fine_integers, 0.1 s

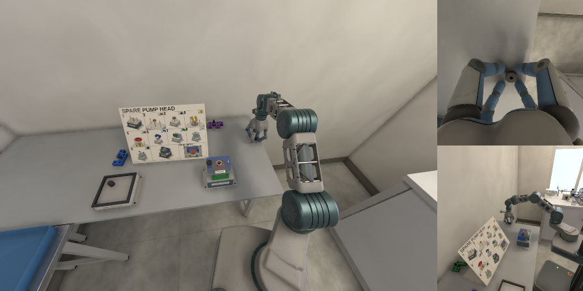R 695 81 880, 0 0 -100, -39 -92 0, 37, tips 0 -28 158, 28 0 157, 0 28 158, -28 0 157. Base. Head 12 49. Camera 17 179 1540, 65 13 -75, 20 -98 0
69507,8126,87962,-30772,6244,-24,3723,0,-2824,15761,2810,0,15735,0,2798,15765,-2793,0,15731,0,0,0,2024,8506

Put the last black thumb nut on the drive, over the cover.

69514,8129,87970,-30768,6244,-37,2832,0,-2324,15761,2310,0,15735,0,2298,15765,-2293,0,15731,4,2,0,2015,8503
